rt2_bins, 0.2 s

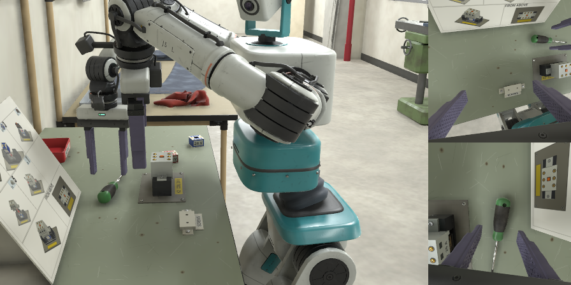R 465 -25 70, -1 0 -100, 98 -18 -1, 68. L 371 273 242, 0 -30 -96, 0 -96 30, 128. Base. Camera 332 1204 538, -11 -94 -31, -99 11 1

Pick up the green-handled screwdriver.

0 128 128 118 128 128 127 126 128 128 128 128 128 128 0 128 128 128
